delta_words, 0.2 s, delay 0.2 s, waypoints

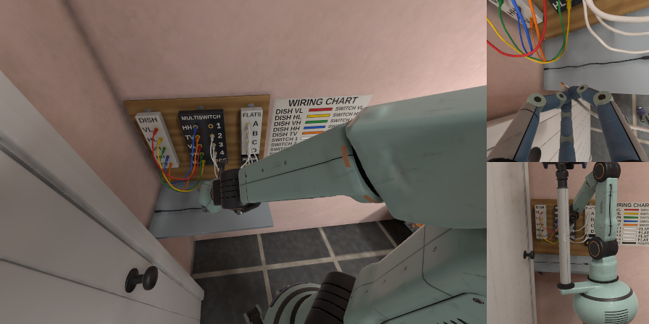R -125 460 313, -46 77 44, 70 62 -35, 0, tips 0 0 142, 9 3 145, -10 2 145. Base. Head -25 43. Camera 1544, 0 69 73, 100 0 0

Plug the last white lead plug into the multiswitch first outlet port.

R right 9 up 46 away 14 cw 9 tipleft 2 open 34t500521484i467484470m533485470 B500500500
